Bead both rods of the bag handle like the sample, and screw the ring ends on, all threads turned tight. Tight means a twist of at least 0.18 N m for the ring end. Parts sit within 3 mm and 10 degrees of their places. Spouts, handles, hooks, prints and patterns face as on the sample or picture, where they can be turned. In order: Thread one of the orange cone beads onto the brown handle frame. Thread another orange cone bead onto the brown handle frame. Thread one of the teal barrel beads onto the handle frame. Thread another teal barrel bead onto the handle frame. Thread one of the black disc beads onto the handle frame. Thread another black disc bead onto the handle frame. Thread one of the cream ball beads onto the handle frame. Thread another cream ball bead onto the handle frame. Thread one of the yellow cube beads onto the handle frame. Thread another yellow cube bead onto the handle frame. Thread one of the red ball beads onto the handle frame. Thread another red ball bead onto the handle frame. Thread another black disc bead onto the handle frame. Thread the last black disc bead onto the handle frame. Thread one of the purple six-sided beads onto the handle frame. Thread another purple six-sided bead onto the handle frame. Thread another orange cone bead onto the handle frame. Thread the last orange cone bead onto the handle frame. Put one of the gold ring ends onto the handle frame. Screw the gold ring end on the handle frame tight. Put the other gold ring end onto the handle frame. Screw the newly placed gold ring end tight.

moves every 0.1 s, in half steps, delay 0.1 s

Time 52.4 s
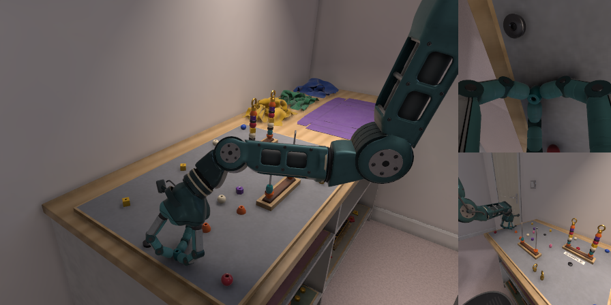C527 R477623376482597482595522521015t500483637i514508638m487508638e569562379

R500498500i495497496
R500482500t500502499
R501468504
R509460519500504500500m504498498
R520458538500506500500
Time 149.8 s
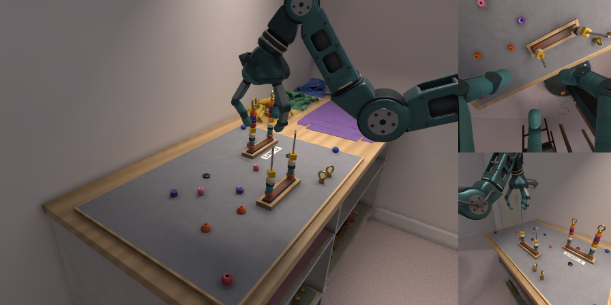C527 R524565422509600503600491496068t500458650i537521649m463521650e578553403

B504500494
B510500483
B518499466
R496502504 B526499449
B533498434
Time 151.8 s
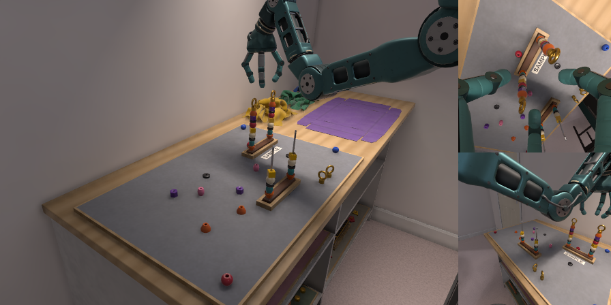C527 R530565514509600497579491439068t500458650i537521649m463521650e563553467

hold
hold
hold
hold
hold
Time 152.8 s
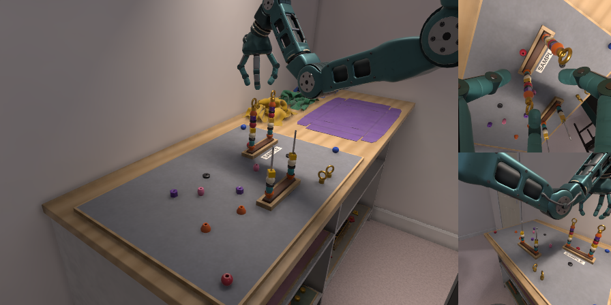C527 R525569515509599493578489439068t500458650i537521649m463521650e562552467

R463602506490498504500
R480610504488500505500
R491612502490500506500
R499612501490500506500
R500608500491498505500
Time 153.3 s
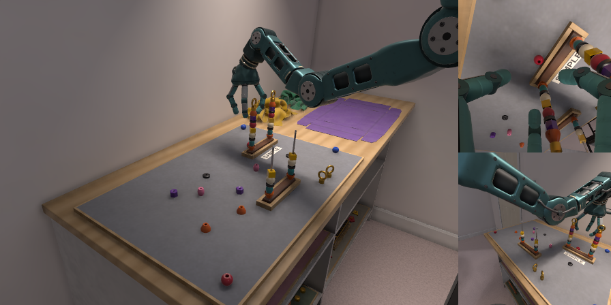C527 R517598516505598482580485441068t500458650i537521649m463521650e563559463

R500586500493498504500
R500560500494500502500
R501530501
hold
R500500500
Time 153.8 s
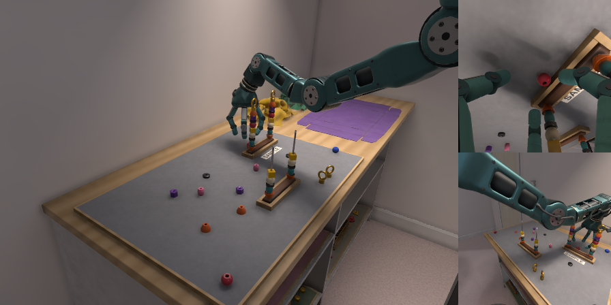C527 R517612516504597478580484442068t500458650i537521649m463521650e565560463

hold
Rt500505502i492495503m509495502
Rt500509505m508495503
Rt500510505i492495503m508495503
Rt500514502i490494501m510494501
Rt500519498
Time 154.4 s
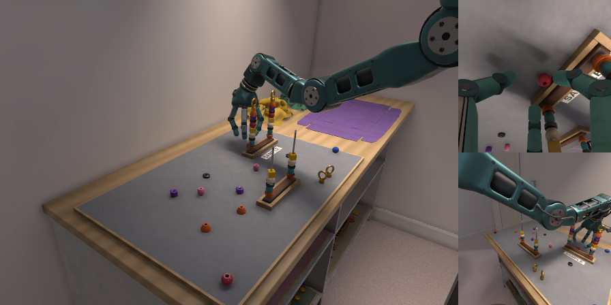C527 R517612516503597478580484442051t500466655i529517653m471517653e565561463

hold
hold
hold
hold
hold
R509502492
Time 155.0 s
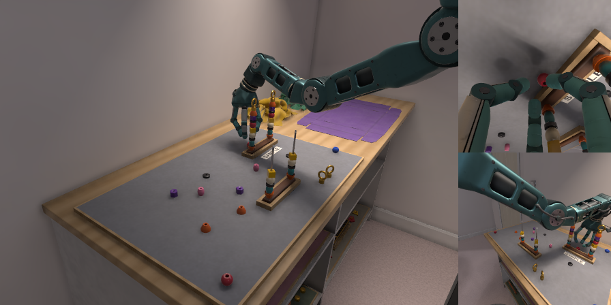C527 R517612516503597478580484442028t500484652i522513653m478513653e565561463

R518506484
R516518485
R506524495
R500528500
R500528500
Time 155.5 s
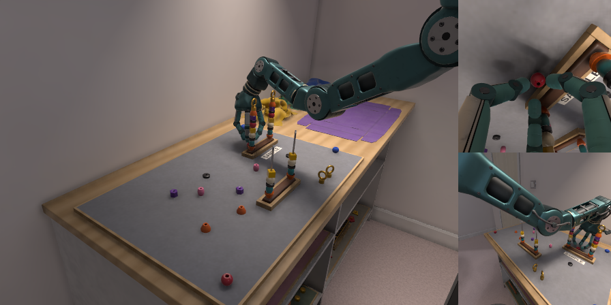C527 R520616514503597478580484442028t500484652i522513653m478513653e567565461

R500522500
R500512500
R500504500
hold
Ri500500499
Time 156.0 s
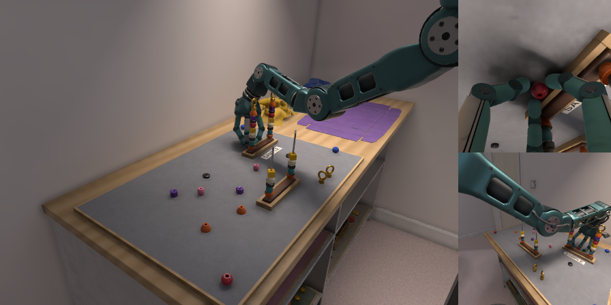C527 R520620514504597478580484442028t500484652i522513652m478513653e567566461

hold
Rt500505500i497498500m505497500
Rt500508500i495497500
Rt500511500
Rt500503500i497498500
Rt500498500i498499500m502499499
Rt500493499i497498500
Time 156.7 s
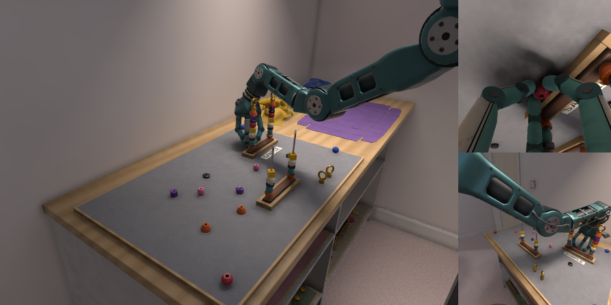C527 R520620514503597478580484442016t500492653i518510652m482510653e567566461

Rm504498498
Rt500498500i496498500
Ri496498499m504498497
Rm504498498
hold
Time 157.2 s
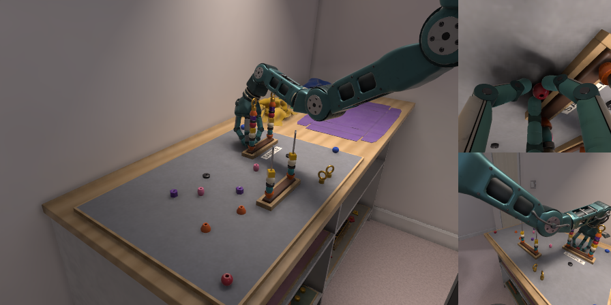C527 R520620514504597478580484442018t500487652i517510654m483510652e567566461

hold
R493498504
R485496510
R478496514
R478498517
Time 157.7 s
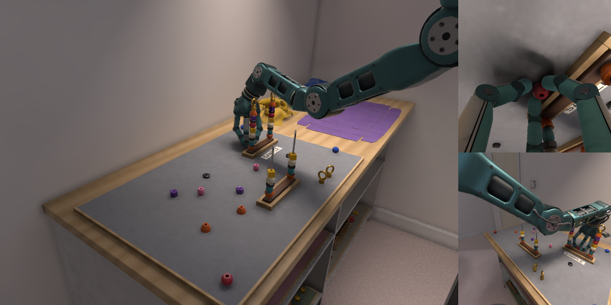C527 R518619515504597478580484442018t500487652i517510654m483510652e565562463

R479502516
R484504515
R491502508
R497500503
hold
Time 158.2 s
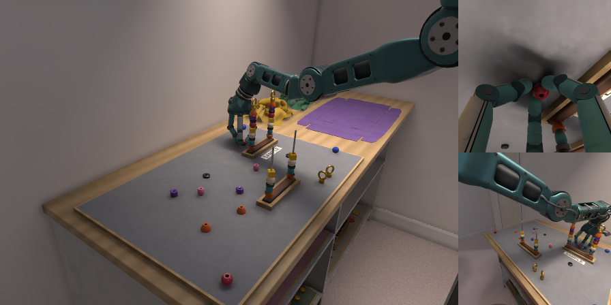C527 R514620518504597478580484442018t500487652i517510654m483510652e562554466

hold
Rt500491500i502501500m496503500
Ri504502500m493504500
Ri505503500m490506499
Rt500496500i503502500m495503500
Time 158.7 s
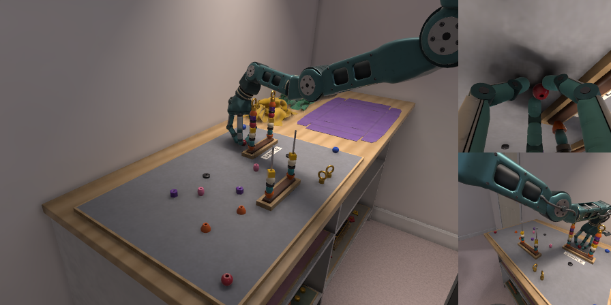C527 R514620518503597478580484442025t500481652i518511653m480511652e562554466

Rt500496501i499500500m501499500
Rt500496501m504498500
Rt500496501m504498500
hold
Rt500498501m502499500
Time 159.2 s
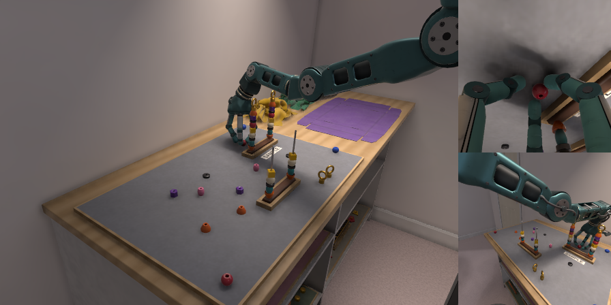C527 R514620518503597478580484442029t500477652i519511653m479512651e562554466

Rt500500501
Rt500501502
Rt500502501
Rt500491500i512507498m487508499
Rt500485491i512507488m489506490
Rt500489486i507504483m494504485
Rt500495485m500500487
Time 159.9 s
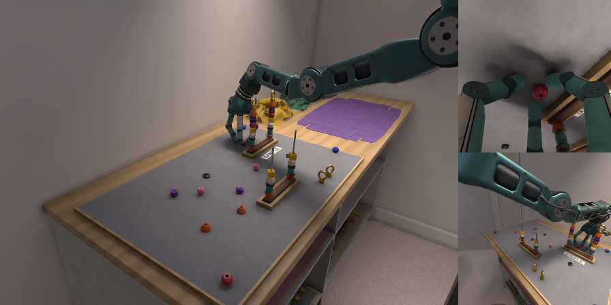C527 R514620518503597478580484442046t500469649i527516647m472516646e562554466

Rt500504491i495497493m506497493
Rt500505496i498499498m502499498
Ri496497500m504498500
Rt500503499
Rt500498503i492496497m508496497
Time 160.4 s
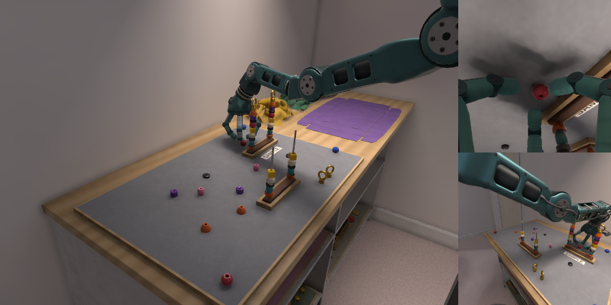C527 R514620518503597478580484442039t500472637i524514637m476514637e562554466

Rt500501501i499499500m501499500
Rt500502499
Rt500503498
hold
hold
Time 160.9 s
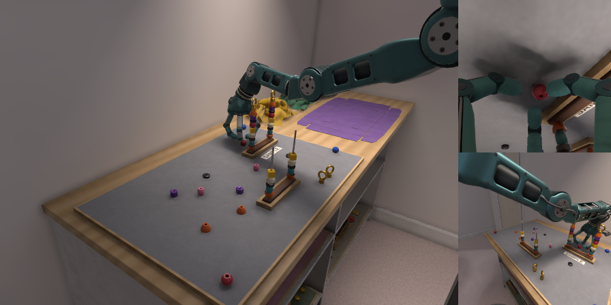C527 R514620518503597478580484442034t500474637i522513637m478513637e562554466

R508502491504498496500
R515504481509498492500
R512510481507500493500
R505512490
R500514500
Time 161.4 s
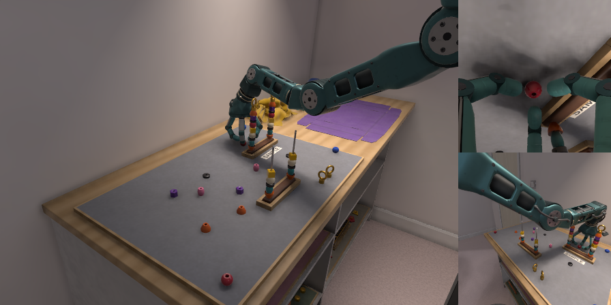C527 R516621515507598482580484442034t500474637i522513637m478513637e564562461

R500514503
R501510501
R500506500
hold
hold
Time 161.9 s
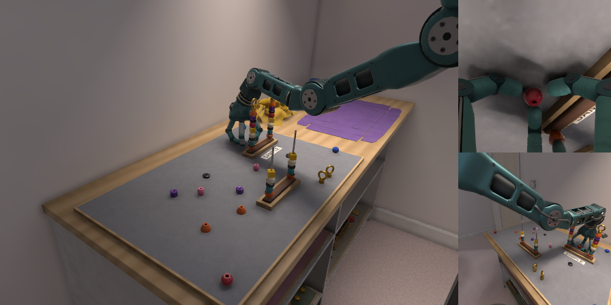C527 R516624516507598482580484442034t500474636i522513637m478513637e564562461

hold
Rt500503500i497499500m503499500
Rt500505500i496497500m504497500
Rt500505500
Rt500504500i495497500m505497500
Rt500503500i496497500m505497500
Rt500503500i496497500
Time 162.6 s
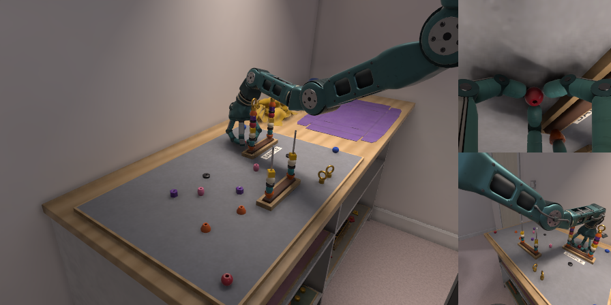C527 R516624516507598482580484442025t500480636i518510637m482510637e564562461

Rt500503500i495497500m505497500
Rt500500499i498499498m502499498
Rt500502497i496498496m505497496
hold
R500498500t500504498i495497497
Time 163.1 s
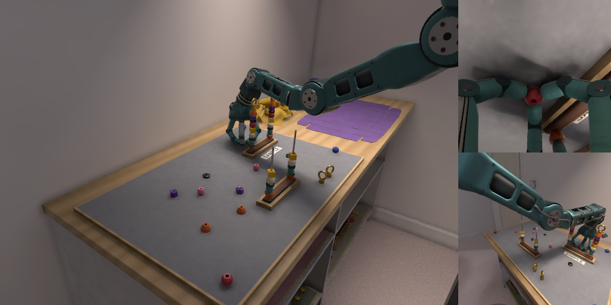C527 R516624516507598482580484442018t500481636i514508636m486508636e564562461

R501484499i496498499
R501472499
R500476500m504497498
Rt500502499i497498499m503498499
Ri497498498
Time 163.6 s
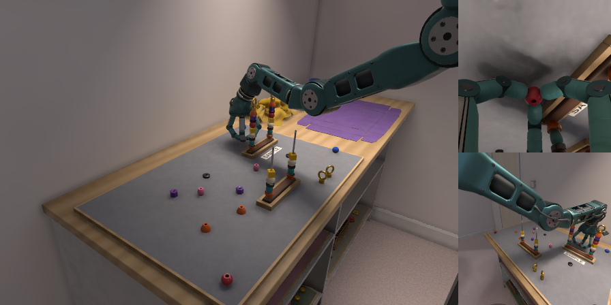C527 R516620516507598482580484442018t500481636i514508636m486508636e564562461

hold
hold
R500494500
R500484500e500486500
R500472500e499470499
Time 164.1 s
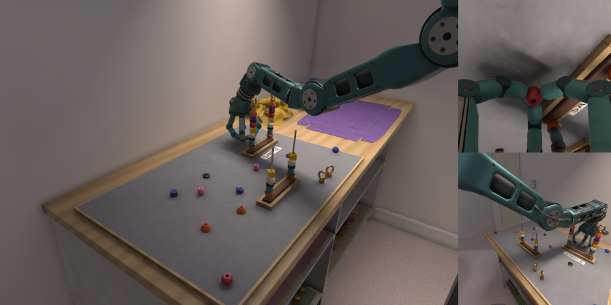C527 R516618516507598482580483442018t500481636i514508636m485508637e564561461

R500462500e499458499
R501454499e499458499
R500448500e500458500
R500450500e500460500
R500456500e500460500
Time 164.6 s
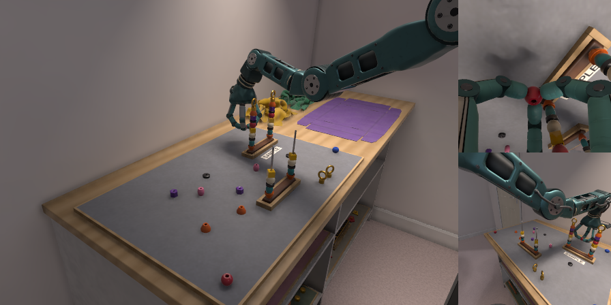C527 R516606516507598482580484442018t500481636i514508636m485508637e564550461

R500462500e499460499
R500460500e500460500
R500460500e499460499
R500462500i498498499m503497498e499460499
R500462500i498498499m502497498e499460499
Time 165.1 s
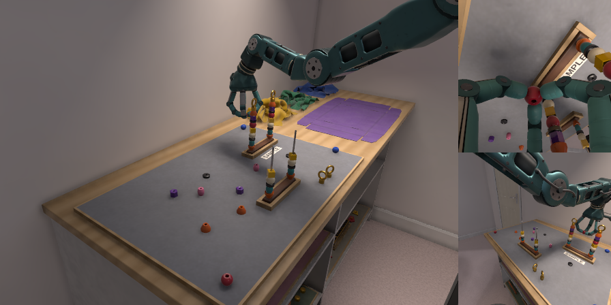C527 R516597516507598482580484442018t500481636i514508636m485508637e564542461

R500462500i498498499m502497498e499460499
R500460500i498497498m502497498e499460499
R501460499i498497498m502497498e499460499
R500458500i498497498m502497498e499460499
R500462500i498497498m502497498e499460499
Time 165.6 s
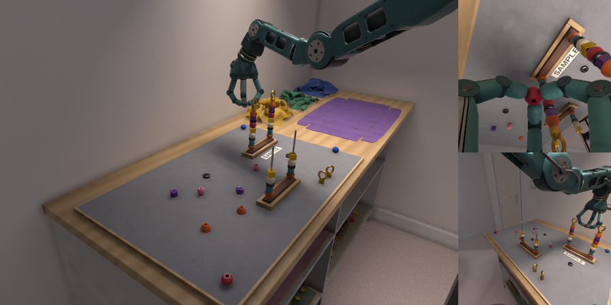C527 R516586516507598482580484442018t500481636i514508636m486508636e564532461

R500460500i498497498m502497498e499460499
R500458500i498497498m502497498e499460499
R500462500i498497498m502497498e499460499
R500462500i498497499m502497499e499460499
R500460500i498497499m502497499e499460499
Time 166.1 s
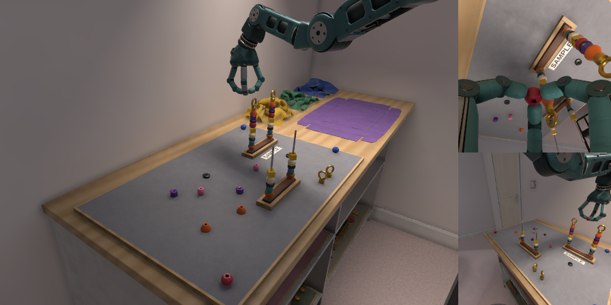C527 R516576516507598482580484442018t500481636i514508636m485508636e564521461

R500464500i498497499m502497499e499462499
R500476500t500503498i498497498m502497498e500464497
R500488500i498497498m502497498e500476497
Ri498497498m502497498
Ri498497498m502497498
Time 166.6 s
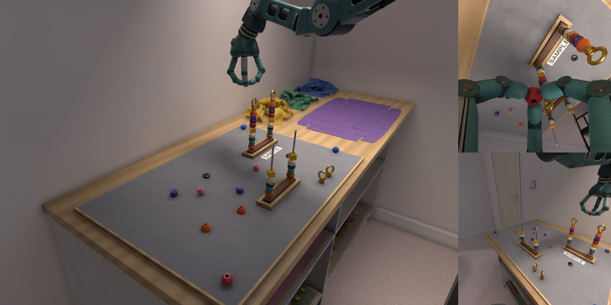C527 R516570516507598482580484442018t500481636i515508636m485508637e564512461

Ri498497498m502497498
Ri498497499m502497498
Ri498497499m502497498
R503496492500498500500i498497499m502497499
R508490482500496500500i498497498m502497498
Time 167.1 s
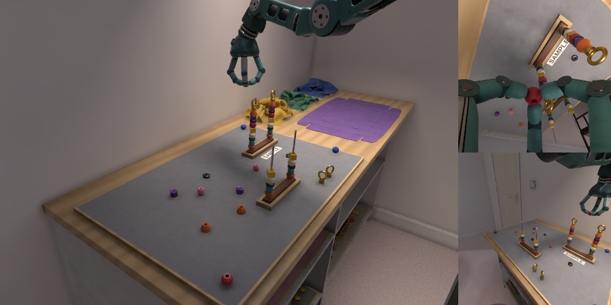C527 R517570515507598482580484442018t500481636i515508637m485508636e564513461

R520492456500492500500i498497498m502497498
R534496427500488500500i498497498m502497498
R547502405500486500500i498497498m503497498
R549502398499486499500i497496498m503496498
R549504395499486499500t500504498i497496497m503496497
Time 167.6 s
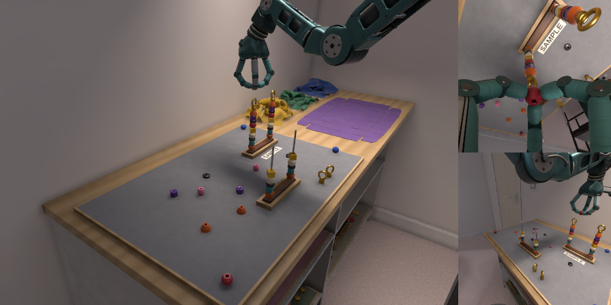C527 R524569500508598484585485449018t500481636i515508636m485508636e570527451

R549506395499484499500i497496497m503496497
R549506398499484499500i497496497m503496497
R549506398499484499500t500503498i497496498m503496498
R550506397499484499500i497496498m503496498
R550508397497484497500i497496498m503496498
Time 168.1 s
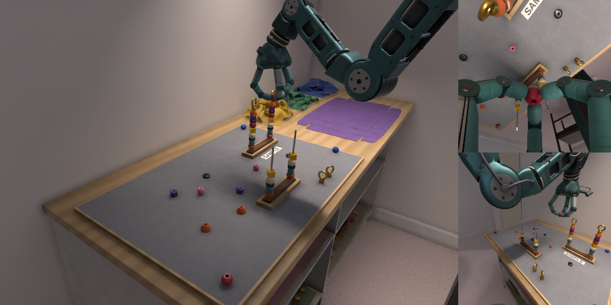C527 R538570471511598486591485463018t500481636i514508636m486508636e584544428

R547510402496486498500i497496498m503496498
R544512408497486500500i497496498m503496498
R531516432499490499500i497496498m503496497
R518522463499492499500i498497499m502496498
R505518488t500503499i498497499m502497498
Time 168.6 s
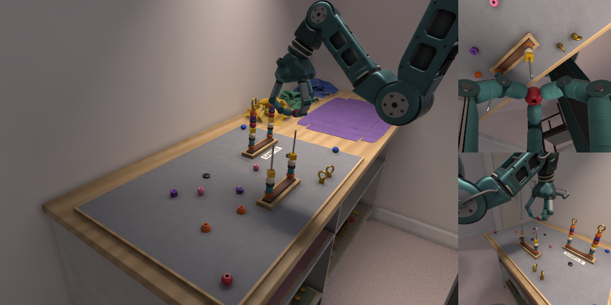C527 R548574451513598487595484473018t500481636i514508636m486508636e594550413

Ri498497499m502497499
R499502501i498497498m502497498
Rt500503498i498497498m502497498
Ri498497498m502497498
R501508499i498497498m502497498
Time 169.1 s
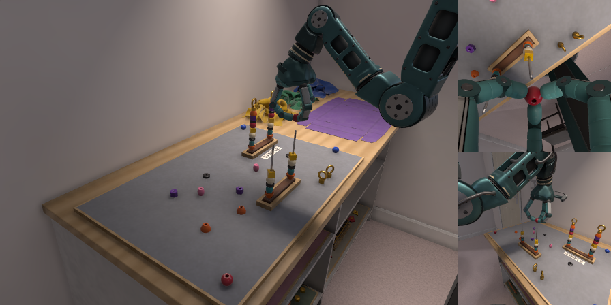C527 R548575451513598486595483473018t500481636i515508636m485508636e595550413

R501522499i498497498m502497498
R501526499i498497498m502497498
R500524500i498497498m502497498
R499518501i498497498m502497498
R500516500i498497498m502497498
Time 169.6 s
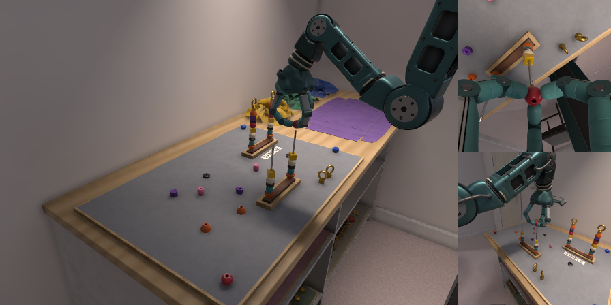C527 R548580451513598486595483473018t500481636i515508636m485508636e596550411

R500516500i498497498m502497498
R501520499i498497499m502497499
R500524500i498497499m502497499
R501530501i498497499m502497499
R501544501i498497498m502497498
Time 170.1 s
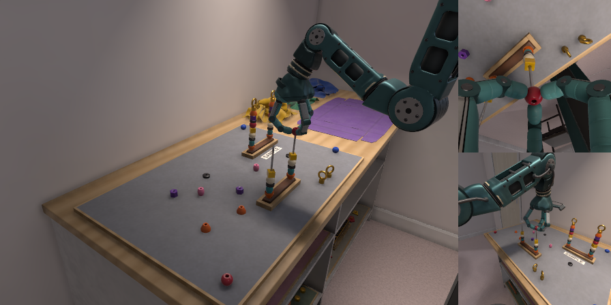C527 R548585451513598486595483473018t500481636i515508636m485508637e598551409

R500556500i498497498m502497498
R500556500i498497498m502497498
R500544500i498497498m503496498
R500526500i498497498m503496498
R500510500i498497498m503496498
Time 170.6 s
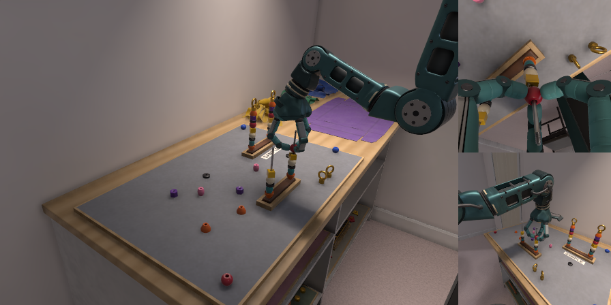C527 R548598451514598486595483473018t500481636i515508636m486508636e601551406

R500502500i498497498m502497498
Ri498496498m503496498
Ri498497498m502497498
R501498501t500501499i499499499m501499499
R501496501t500499500i501500500m499500500
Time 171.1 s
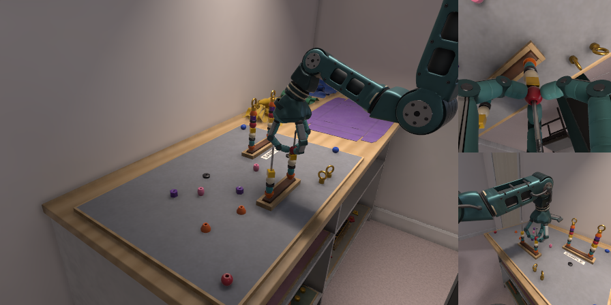C527 R548598451513598486595483473018t500481636i515508636m486508636e601551406

R500484500500498500500t500499500
R500466500500496500500t500498500i502501500m499501500
R500436500500490503500t500498500i502501500m498501500
R500408500501482504500t500496500i504502500m496502500
R498404491501478504500t500495500i506503500m494504500
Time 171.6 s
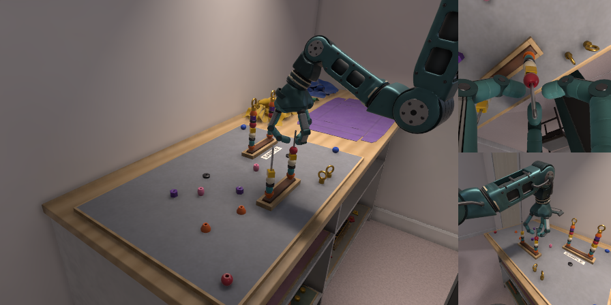C527 R548586451512598488597485480024t500478637i517510636m483510637e599551408

R496422477500480503500
R492452449500480503500
R488480423500480503500
R485506401500476503500
R484524394501474504500
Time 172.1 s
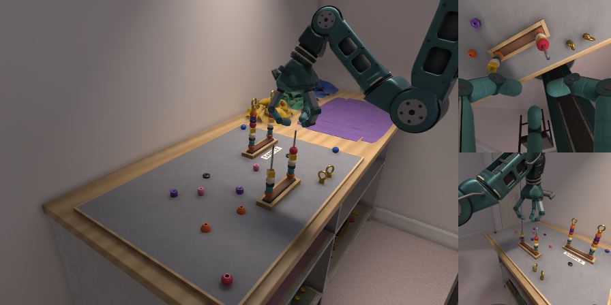C527 R546575439511599491599488497034t500474636i522513636m478513637e598551408

R482536393501474504500
R479542395500474506500
R474546398500474506500
R468548400500474506500
R461548401500474506500
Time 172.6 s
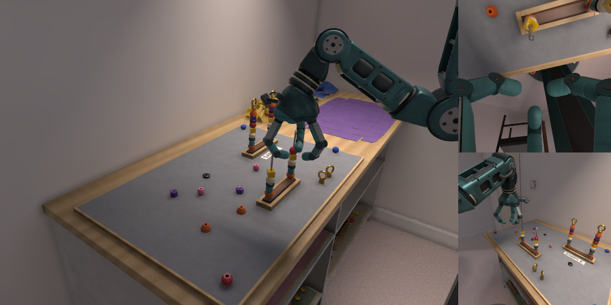C527 R539586409509599496597492523035t500474636i522513636m478513637e611551400

R455548404500474506500
R446548406500474506500
R442546410500474506500
R434546414500474506500
R431546417498474507500
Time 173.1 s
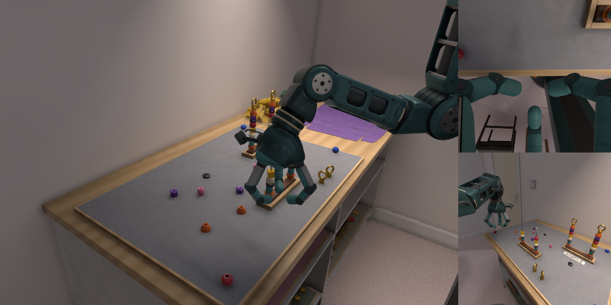C527 R528597387507600498590494543035t500474636i522513636m478513637e605551402

R426546419498474507500
R425546422500474506500
R428546425501474507500
R432546429501476507500
R448544447500480506500
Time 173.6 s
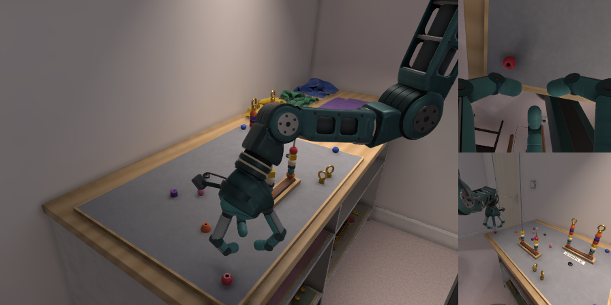C527 R508610365502600501576498564035t500474636i522513636m478513637e583548395

R469536471498486504500
R486524491
hold
hold
hold
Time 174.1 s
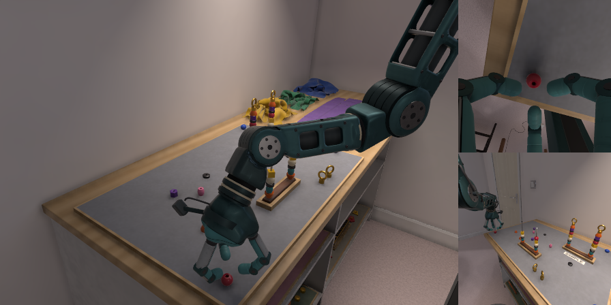C527 R504615361500600500572499569035t500474636i522513636m478513637e578547393

R500516500
R499532499
R499540501
R499538501
R500530500
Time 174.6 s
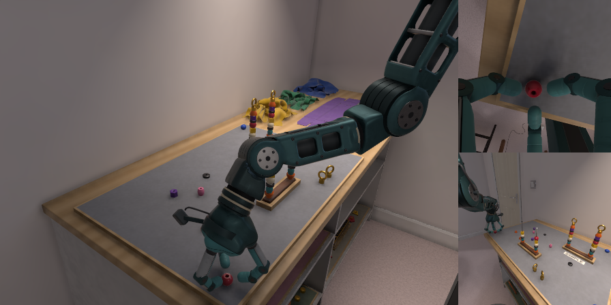C527 R504622361501600500572499569035t500474636i522513636m478513637e577546393

R500518500
R500508500
hold
hold
Rt500504500i498499500m502499500
Rt500506500i496498500m504498500
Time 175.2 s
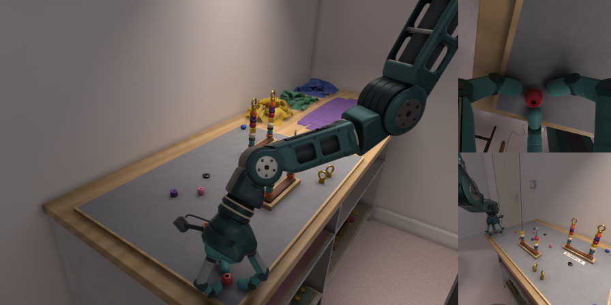C527 R503625361500600500572500569034t500474636i522513636m478513636e575545393

hold
Rt500504500i496498500m504498500
Rt500503500i496498500m504498500
Ri496498500m504498500
Rt500503500i496498500m504498500
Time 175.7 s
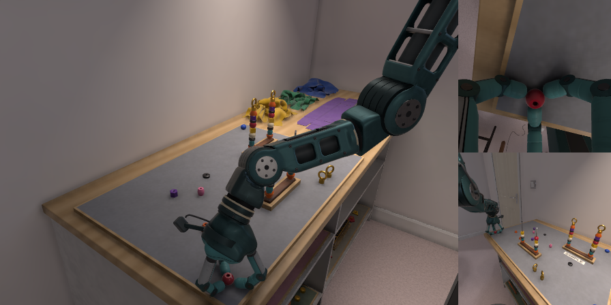C527 R503625361500600500572500569022t500481636i517510636m483510636e575545393

Rt500503500i496498500m504498500
Rt500499500i499500500m501500500
Rt500501499i497498498m503498498
R500500500t500502498i496497497m504497497
R500486500t500503498i495497497m505497497
R503468503
R507458517
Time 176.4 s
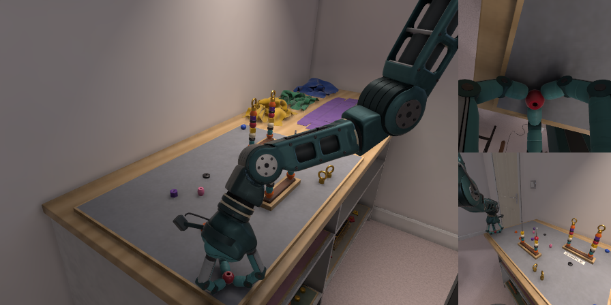C527 R503623361500600500572500569019t500482636i515509636m485509636e576546393

R516456536500502500500
R523448559500504500500
R531442577500506500500
R533440583500506500500
R535440584501506499500
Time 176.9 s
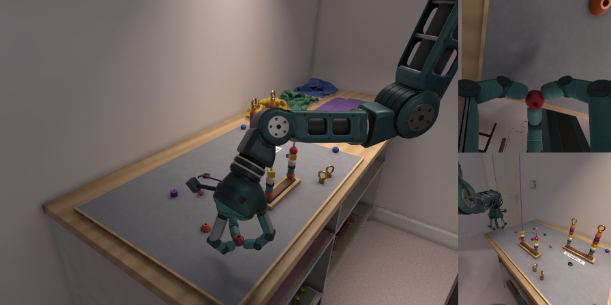C527 R510608377499600500575501566019t500482636i515509636m485509636e588550399

R533440586501506499500
R533440586501508499500
R533440586501508499500
R533442586501506499500
R533442586501506499500
